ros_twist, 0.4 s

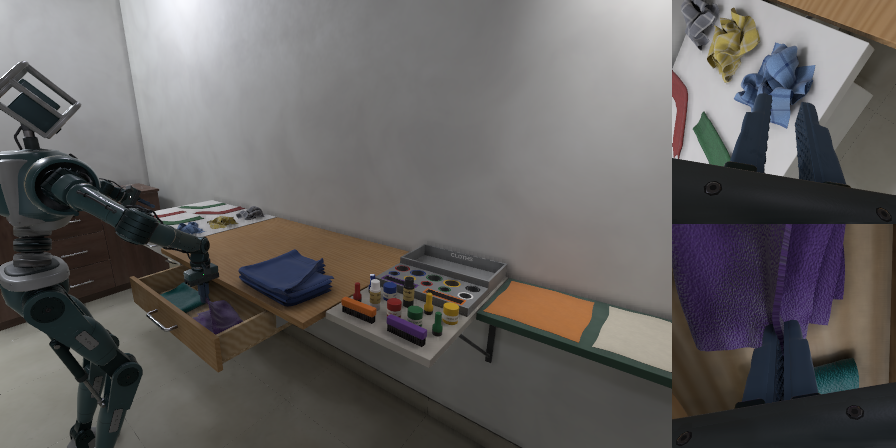R 356 -382 773, -1 0 -100, -100 0 1, 3. L 456 270 992, 79 -19 -58, -61 -28 -74, 20. Base. Camera -189 -1526 1403, 71 64 -29, 66 -75 -1

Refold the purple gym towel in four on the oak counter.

right_twist: {linear: {x: 0.002, y: -0.034, z: 0.143}, angular: {x: 0.00, y: 0.18, z: 0.00}}
right_gripper: {position: 0.001}
left_twist: {linear: {x: 0.000, y: 0.000, z: 0.000}, angular: {x: 0.00, y: 0.00, z: 0.00}}
left_gripper: {position: 0.020}
cmd_vel: {linear: {x: 0.000, y: 0.000}, angular: {z: 0.000}}
